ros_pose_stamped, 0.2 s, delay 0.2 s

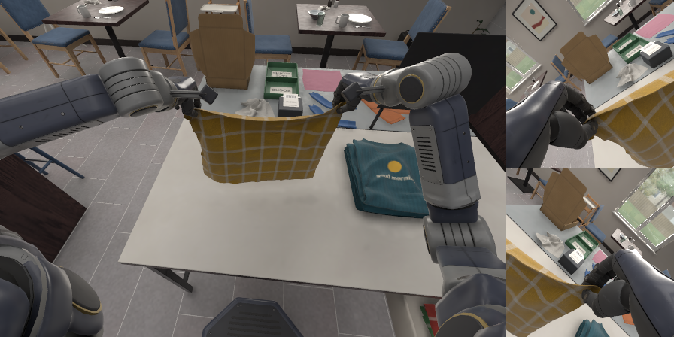R 591 -181 1172, 26 7 -96, 93 26 27, 0, tips 15 46 122, 22 56 125, 4 54 124, -13 51 121, -28 53 109. L 542 197 1172, 27 1 -96, -96 -2 -27, 0, tips 17 -47 121, 22 -59 125, 4 -54 123, -12 -53 121, -28 -55 109. Base. Head 5 52. Camera 109 7 1514, 61 5 -79, 9 -100 0
right_pose: {position: {x: 0.5911, y: -0.1811, z: 1.1716}, orientation: {x: 0.600, y: 0.788, z: 0.108, w: 0.084}}
right_gripper: {position: 0.0000}
right_thumb: {thumb_x: 0.0155, thumb_y: 0.0458, thumb_z: 0.1215}
right_index: {index_x: 0.0216, index_y: 0.0564, index_z: 0.1251}
right_middle: {middle_x: 0.0041, middle_y: 0.0543, middle_z: 0.1243}
right_ring: {ring_x: -0.0127, ring_y: 0.0507, ring_z: 0.1214}
right_little: {little_x: -0.0276, little_y: 0.0532, little_z: 0.1094}
left_pose: {position: {x: 0.5418, y: 0.1966, z: 1.1715}, orientation: {x: -0.708, y: 0.693, z: -0.095, w: 0.098}}
left_gripper: {position: 0.0000}
left_thumb: {thumb_x: 0.0166, thumb_y: -0.0468, thumb_z: 0.1210}
left_index: {index_x: 0.0215, index_y: -0.0591, index_z: 0.1253}
left_middle: {middle_x: 0.0043, middle_y: -0.0545, middle_z: 0.1233}
left_ring: {ring_x: -0.0123, ring_y: -0.0533, ring_z: 0.1215}
left_little: {little_x: -0.0278, little_y: -0.0555, little_z: 0.1087}
base: {forward: 0.0000, left: 0.0000, turn_left: 0.000}
head: {pan: 0.087, tilt: 0.907}

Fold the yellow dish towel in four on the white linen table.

right_pose: {position: {x: 0.5771, y: -0.1849, z: 1.1669}, orientation: {x: 0.602, y: 0.789, z: 0.097, w: 0.071}}
right_thumb: {thumb_x: 0.0176, thumb_y: 0.0582, thumb_z: 0.1157}
right_index: {index_x: 0.0204, index_y: 0.0461, index_z: 0.1209}
right_middle: {middle_x: 0.0045, middle_y: 0.0500, middle_z: 0.1223}
right_little: {little_x: -0.0274, little_y: 0.0540, little_z: 0.1094}
left_pose: {position: {x: 0.5287, y: 0.1959, z: 1.1665}, orientation: {x: -0.710, y: 0.694, z: -0.084, w: 0.086}}
left_thumb: {thumb_x: 0.0172, thumb_y: -0.0572, thumb_z: 0.1164}
left_index: {index_x: 0.0200, index_y: -0.0482, index_z: 0.1210}
left_middle: {middle_x: 0.0046, middle_y: -0.0527, middle_z: 0.1228}
left_ring: {ring_x: -0.0124, ring_y: -0.0533, ring_z: 0.1215}
left_little: {little_x: -0.0277, little_y: -0.0559, little_z: 0.1087}
